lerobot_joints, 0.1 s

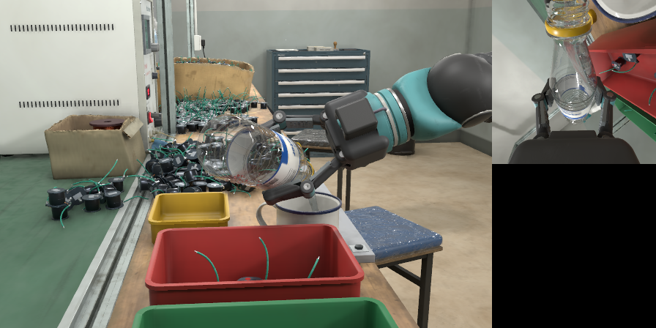R joints -71 7 84 -52 32 0, 376 603 911, 68 65 -34, -58 19 -79, 61. Torso joints 90. Camera 3 1049 1060, 65 -72 -24, -75 -66 -1
{"j1.pos": -70.6, "j2.pos": 7.4, "j3.pos": 83.6, "j4.pos": -51.9, "j5.pos": 32.3, "j6.pos": -0.2, "grip.pos": 63, "t1.pos": 90.4}

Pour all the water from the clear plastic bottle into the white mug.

{"j1.pos": -69.8, "j2.pos": 7.2, "j3.pos": 83.0, "j4.pos": -50.7, "j5.pos": 32.1, "j6.pos": 3.9, "grip.pos": 60, "t1.pos": 90.4}
